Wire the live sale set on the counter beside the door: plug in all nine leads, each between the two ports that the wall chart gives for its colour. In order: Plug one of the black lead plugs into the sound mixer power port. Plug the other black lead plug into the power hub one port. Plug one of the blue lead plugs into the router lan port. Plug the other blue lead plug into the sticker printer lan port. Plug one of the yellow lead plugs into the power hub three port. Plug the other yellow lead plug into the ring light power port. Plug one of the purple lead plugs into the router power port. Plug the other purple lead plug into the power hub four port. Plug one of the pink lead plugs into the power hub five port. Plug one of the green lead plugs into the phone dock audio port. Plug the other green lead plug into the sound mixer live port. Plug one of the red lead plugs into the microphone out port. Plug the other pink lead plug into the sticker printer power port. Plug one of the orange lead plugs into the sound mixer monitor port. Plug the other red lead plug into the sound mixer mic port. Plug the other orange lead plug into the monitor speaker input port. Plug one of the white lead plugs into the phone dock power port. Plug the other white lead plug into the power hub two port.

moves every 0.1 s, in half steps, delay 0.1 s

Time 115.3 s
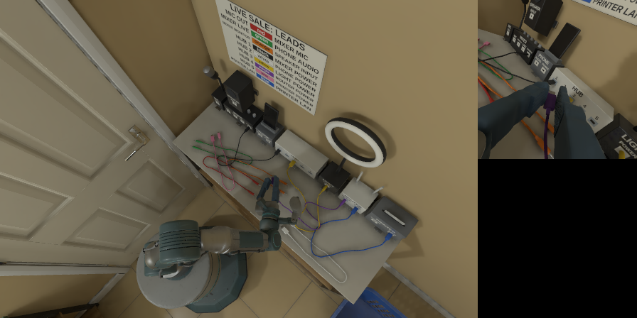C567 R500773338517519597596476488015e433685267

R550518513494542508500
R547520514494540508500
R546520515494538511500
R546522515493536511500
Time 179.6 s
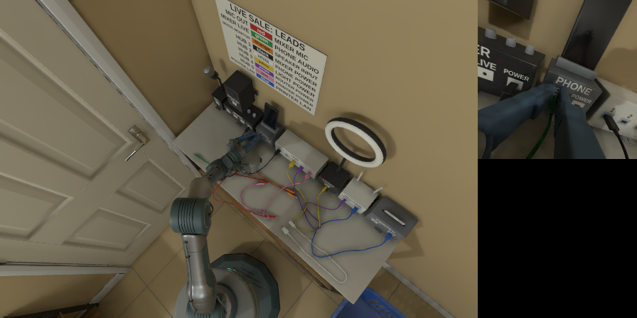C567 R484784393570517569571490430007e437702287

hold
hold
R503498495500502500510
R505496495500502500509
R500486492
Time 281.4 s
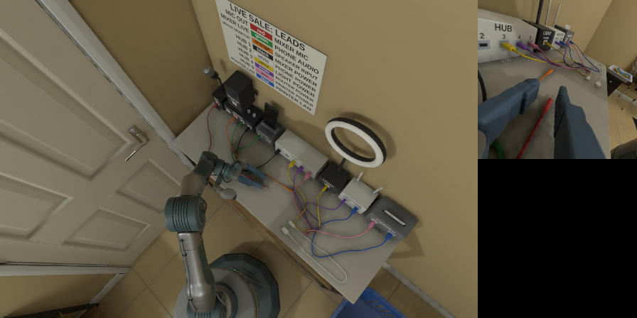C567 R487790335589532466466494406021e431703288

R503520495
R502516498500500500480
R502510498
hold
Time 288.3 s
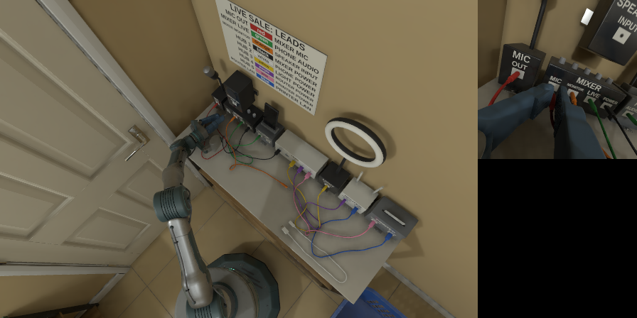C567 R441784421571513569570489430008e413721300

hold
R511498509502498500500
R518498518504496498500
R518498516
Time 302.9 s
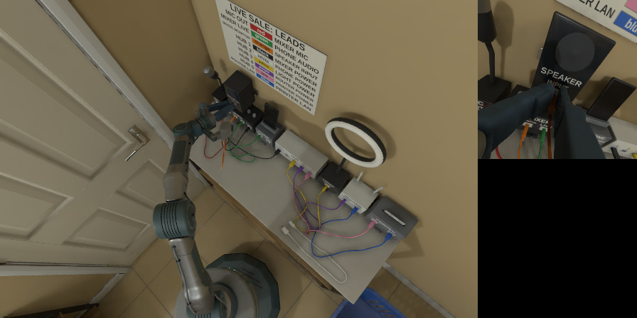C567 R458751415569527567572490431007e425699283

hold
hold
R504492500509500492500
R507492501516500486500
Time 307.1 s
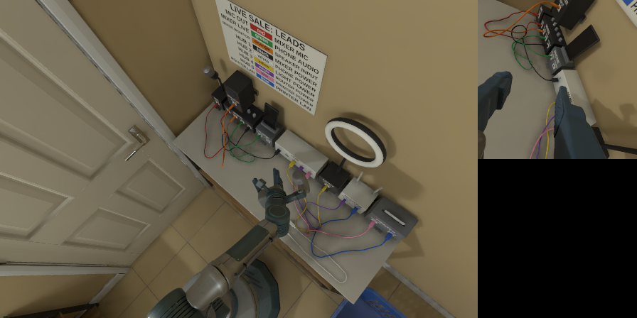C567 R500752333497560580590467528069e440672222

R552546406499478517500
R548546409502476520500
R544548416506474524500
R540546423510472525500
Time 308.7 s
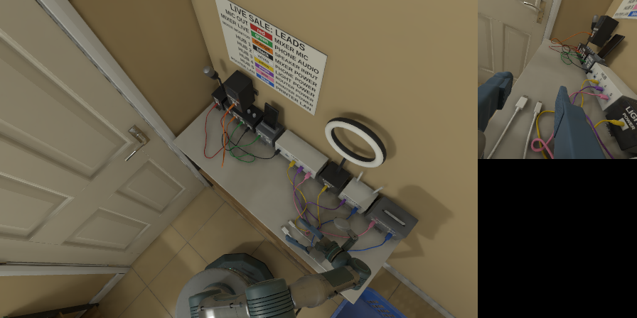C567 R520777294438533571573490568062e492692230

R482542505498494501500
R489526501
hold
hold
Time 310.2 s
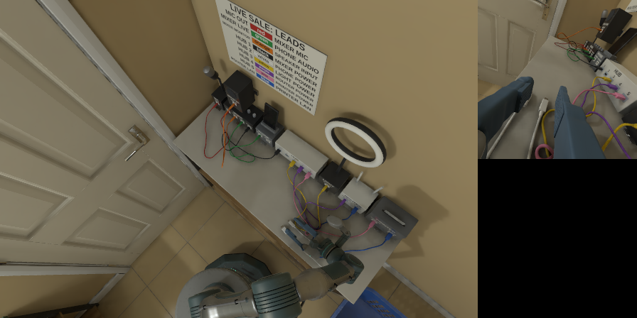C567 R516786296435533569570490571039e496695233

R487510505502462499500
R486510502500464500500
R486516502500478500500
R488522503500492500500
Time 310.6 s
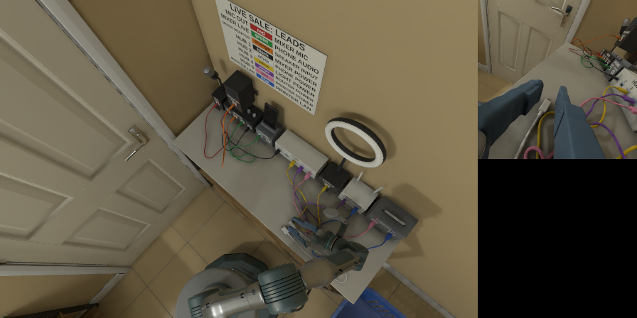C567 R514788296421533552551490585024e501701239

R492522502
R494518501
R496518501
R498514498500500500475
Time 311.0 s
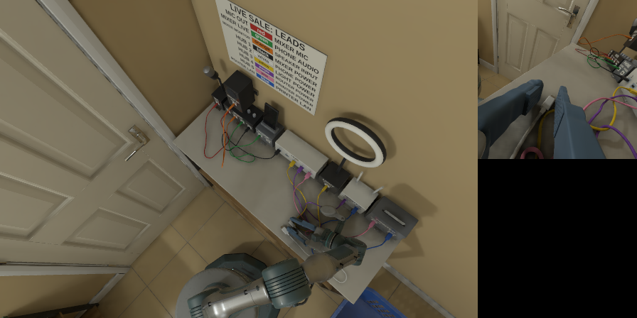C567 R512793297419533549548490587024e503704241

R498510498
hold
hold
hold
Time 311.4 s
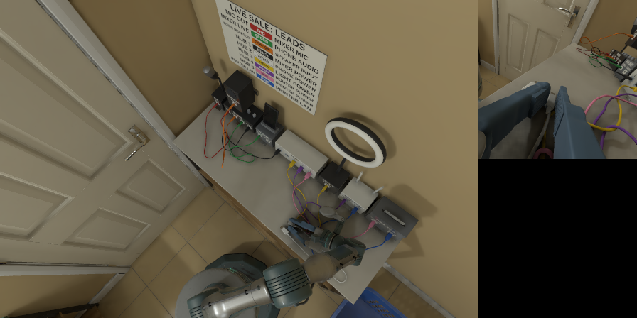C567 R512794296418532548548491587012e504705242

R501506504
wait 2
R497496505
R492486508
R477470514
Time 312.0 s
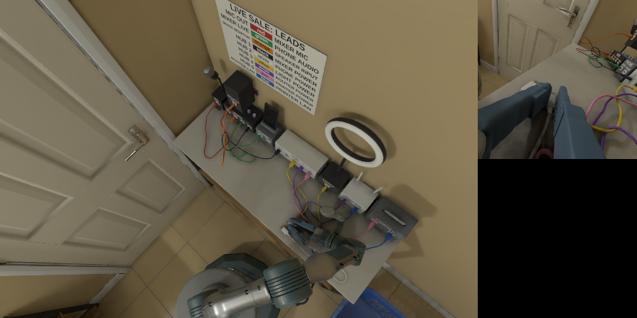C567 R512794297419533548548491587011e504705242

R461460519502500498500
R445464529502492498500
R434470537501484496500
R429474546492490487500
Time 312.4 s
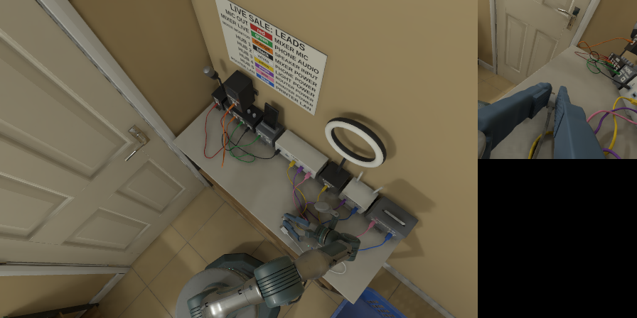C567 R505788301419534547546489588011e497699243

R430474549483504478500
R439476545479520471500
R451482543477530469500
R461484539478536467500
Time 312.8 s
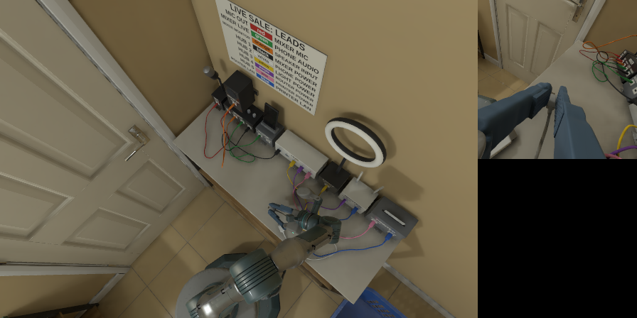C567 R491783311424549544546492589011e481689245

R465484540480538470500
R468482538484540472500
R470484539488540474500
R473484538493540478500
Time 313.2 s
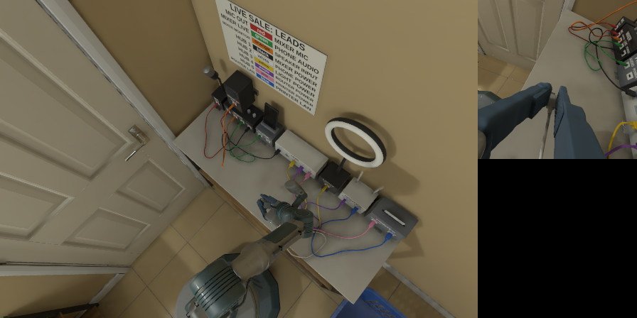C567 R484781320450569552566492575011e460678237

R476484539496540480500
R479484539500542483500
R482484540502542486500
R483486543505540488500
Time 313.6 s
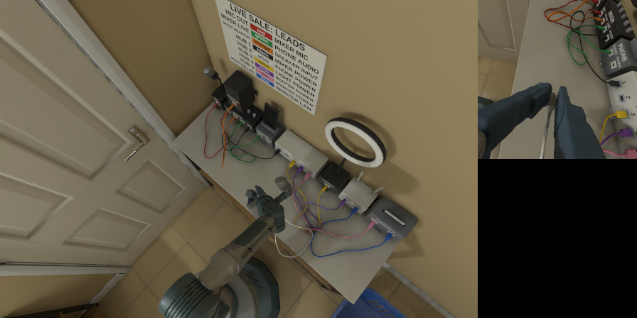C567 R479778328477576561583483553011e445674229

R484486543505540489500
R485488545508540491500
R488488546511540493500
R490492547513538496500
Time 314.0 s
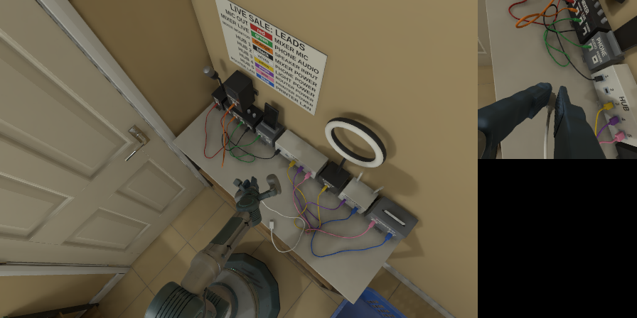C567 R476775338502574567593475525011e439673226

R493494547514538497500
R495494549514540497500
R497494551518540495500
R501496551524538495500
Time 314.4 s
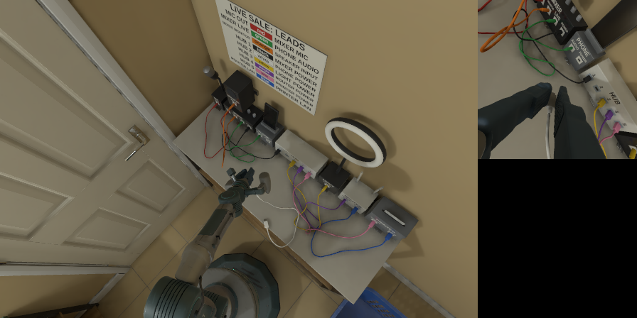C567 R474775348524568570596472495011e438673231

R504496553527538496500
R511500551528536499500
R516506549530536497500
R523510550534534497500
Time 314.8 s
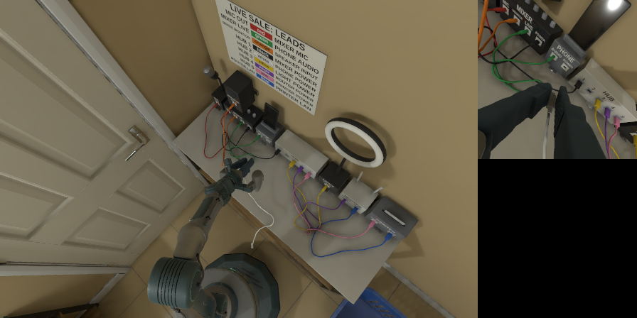C567 R475775360545555571590474464011e437676244

R529514552536534497500
R539522555534530497500
R546530557528524496500
R545532551516516497500
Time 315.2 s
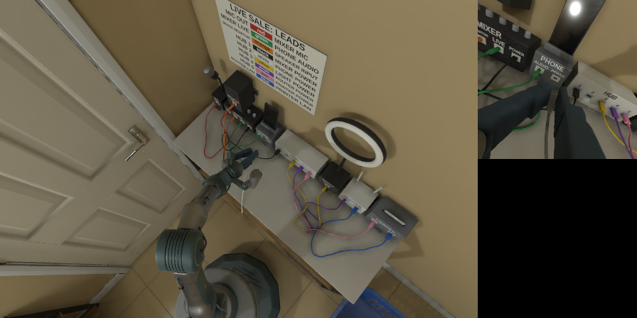C567 R481779371562537569577485439011e437684263

R538526539508510499500
R524512520502504499500
hold
hold
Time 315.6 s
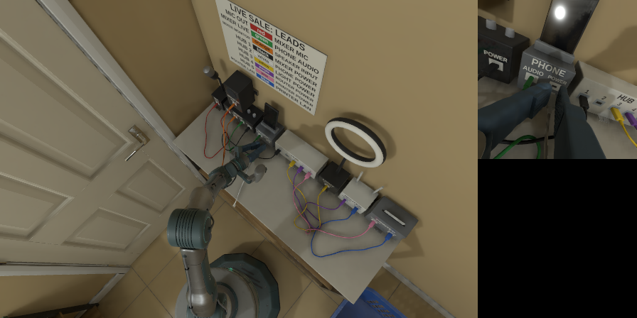C567 R489784380568531566572489431011e439692276

hold
hold
hold
R503498497
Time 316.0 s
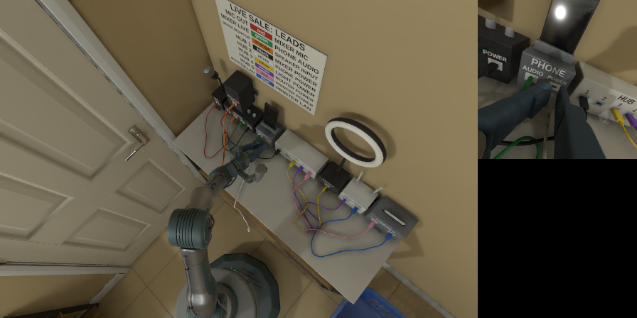C567 R489784380568532566572488431011e439692276

hold
hold
hold
hold
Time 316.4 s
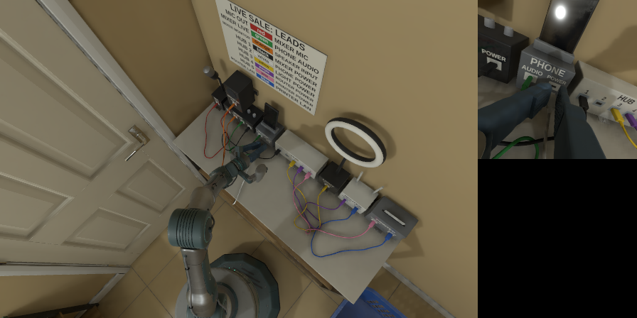C567 R489784380568532566572488431011e439692276

hold
hold
hold
hold
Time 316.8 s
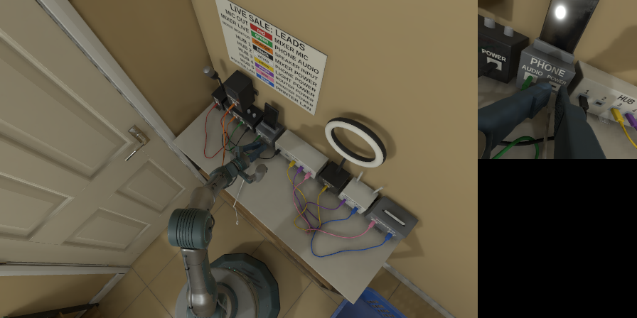C567 R489784380568532566572488431011e439692276

hold
hold
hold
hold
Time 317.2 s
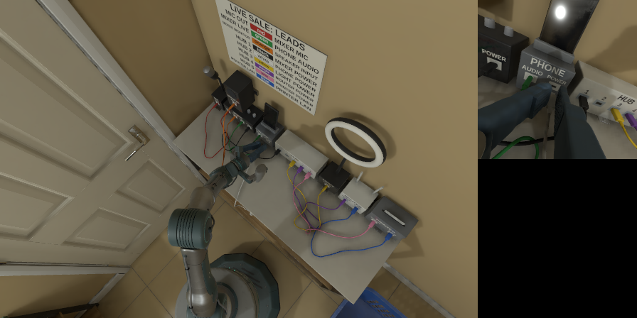C567 R489784380568532566572488431011e439692276

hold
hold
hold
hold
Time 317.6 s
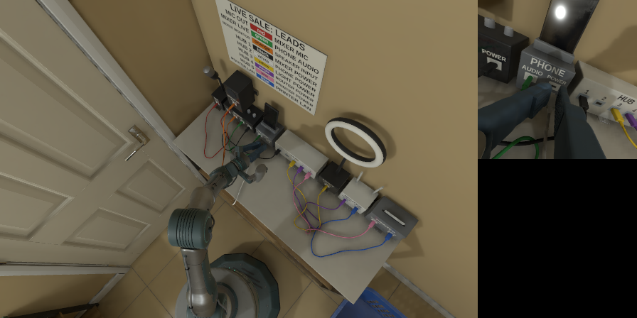C567 R489784380568532566572488431011e439692276

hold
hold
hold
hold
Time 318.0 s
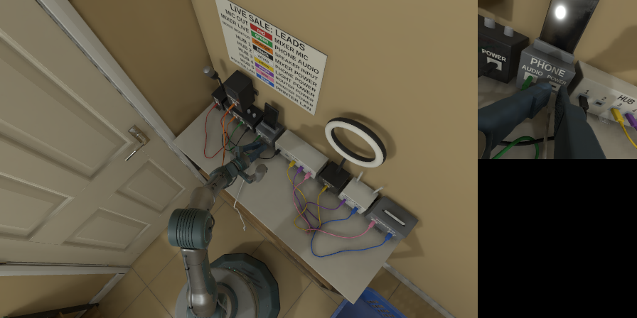C567 R489784380568532566572488431011e439692276

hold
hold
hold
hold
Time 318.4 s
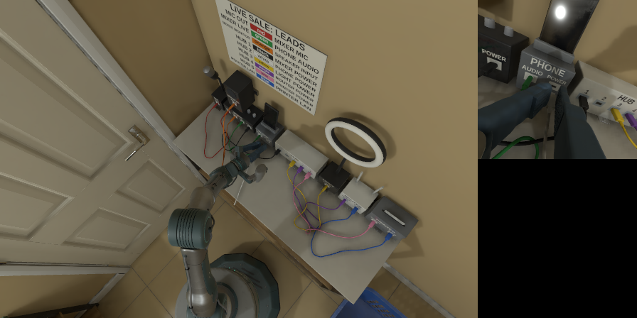C567 R489784380568532566572488431011e439692276

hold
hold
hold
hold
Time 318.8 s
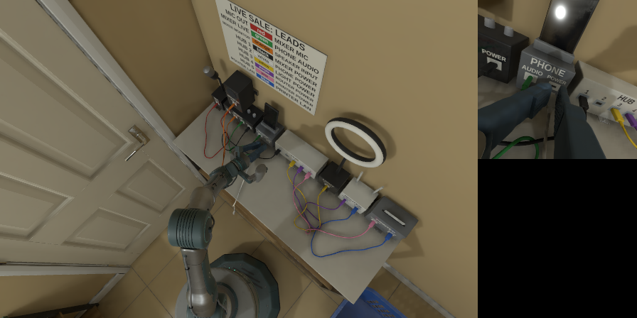C567 R489784380568532566572488431011e439692276

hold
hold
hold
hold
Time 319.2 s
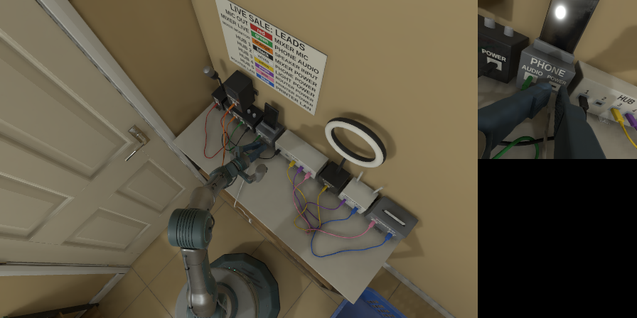C567 R489784380568532566572488431011e439692276

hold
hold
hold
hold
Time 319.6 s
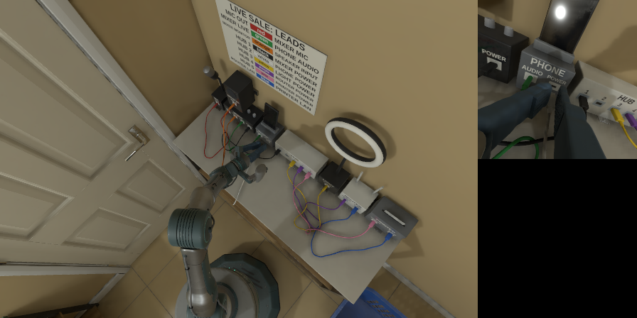C567 R489784380568532566572488431011e439692276

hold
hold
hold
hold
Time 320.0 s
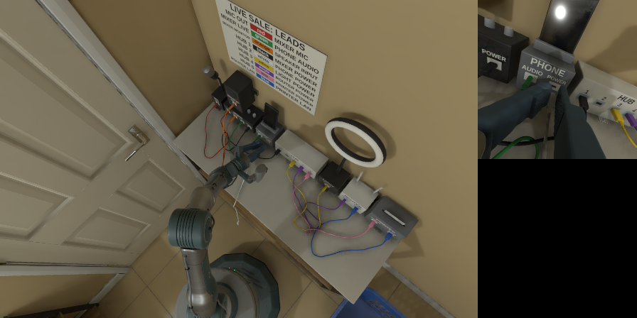C567 R489784380568532566572488431011e439692276

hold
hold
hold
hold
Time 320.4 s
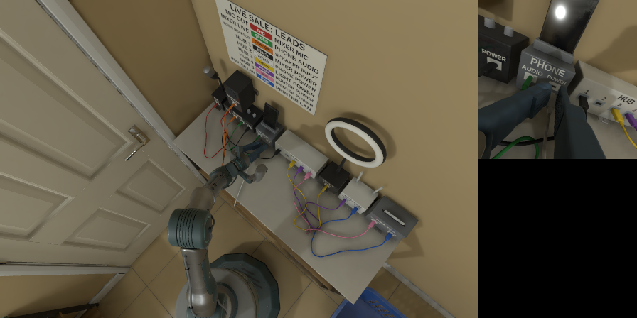C567 R489784380568532566572488431011e439692276

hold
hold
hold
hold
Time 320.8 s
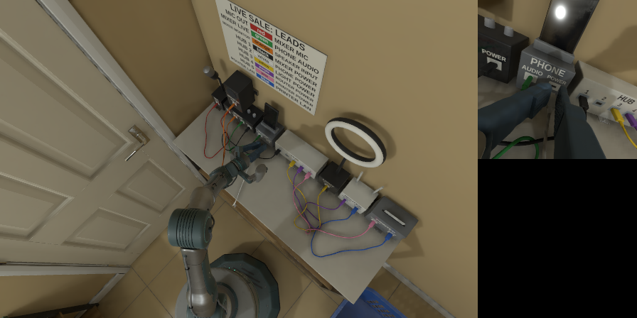C567 R489784380568532566572488431011e439692276

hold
R510498507
R518500516500498500500
R518500516
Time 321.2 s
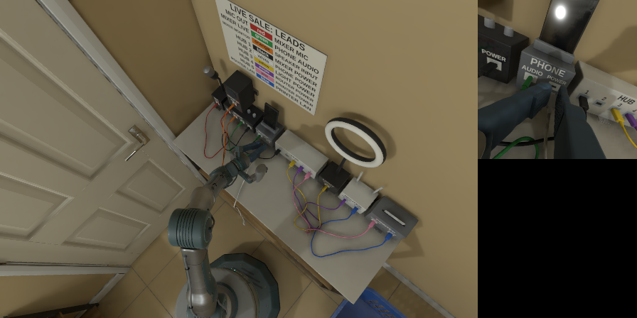C567 R489784381568532566572488431011e440692276

R512498508
R507496506
R507496506501500497500
R509496505506500493500
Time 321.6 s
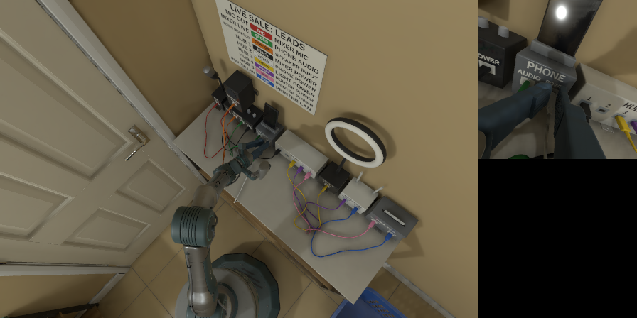C567 R492785383568532566572488432011e441694277

R509494505511500491500
R508494505510500492500
hold
hold
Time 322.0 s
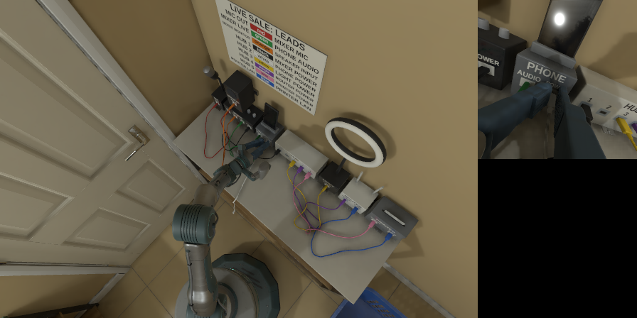C567 R492785384569526568572488432011e441695280

hold
R508492506506500494500
R511492507510500491500
R511492507510500493500
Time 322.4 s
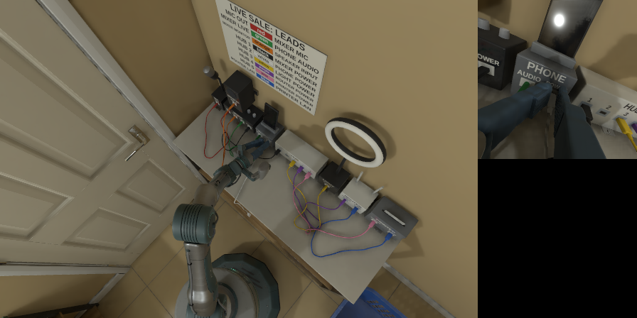C567 R492785384569525568572487432011e441696280

hold
hold
hold
R506492501507502494500
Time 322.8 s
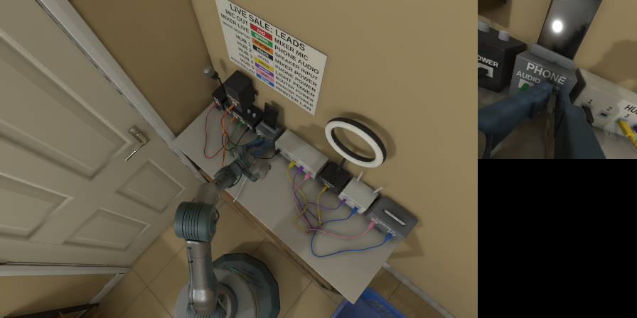C567 R493785385569520569572488432011e442697282

R504492499510502492500
R504492501509500492500
R506492501504500497500
R511494507498500502500
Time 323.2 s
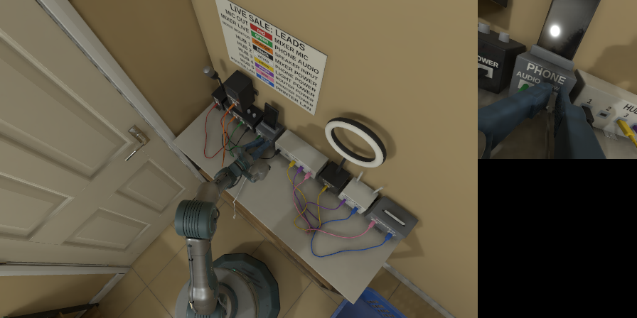C567 R493785385570515570571488431011e441699283

R515494511495502507500
hold
hold
hold
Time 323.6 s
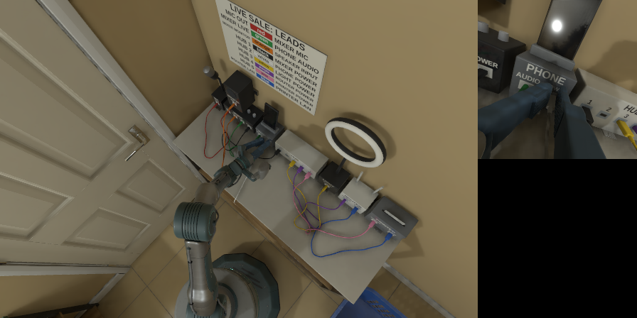C567 R493784385570521569571488431011e442697282

R507496503
R501496496
R499496494
hold
